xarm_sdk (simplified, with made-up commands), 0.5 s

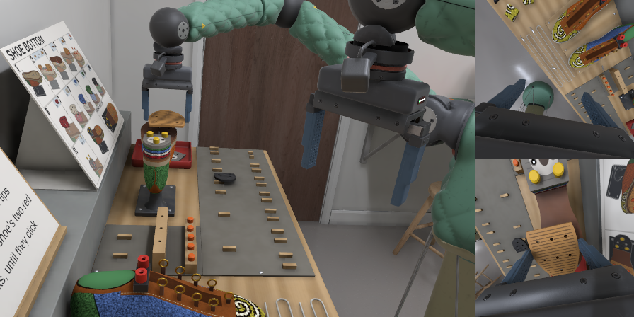R 577 -699 190, 0 0 -100, 75 -66 0, 88. L 770 -116 318, 0 0 -100, 0 -100 0, 110. Camera 1215 81 524, -70 -59 -40, -67 73 10
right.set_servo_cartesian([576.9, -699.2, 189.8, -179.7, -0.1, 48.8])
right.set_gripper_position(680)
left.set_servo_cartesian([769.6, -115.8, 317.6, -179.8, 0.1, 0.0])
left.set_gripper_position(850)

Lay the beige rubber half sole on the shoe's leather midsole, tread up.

right.set_servo_cartesian([584.5, -718.9, 173.1, -180.1, 0.1, 48.8])
right.set_gripper_position(604)
left.set_servo_cartesian([769.3, -115.7, 317.8, -179.9, 0.1, 0.0])
